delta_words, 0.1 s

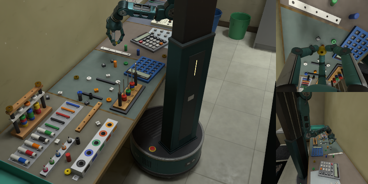R -135 868 1532, 0 100 0, 81 0 -59, 22, tips 0 -20 152, 16 9 152, -17 10 151. Base. Camera 1008, 0 63 77, 100 0 0

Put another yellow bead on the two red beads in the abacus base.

R right 9 up 8 near 56 tipnear 1 ccw 2 close 15t500512495i484491491m514492492
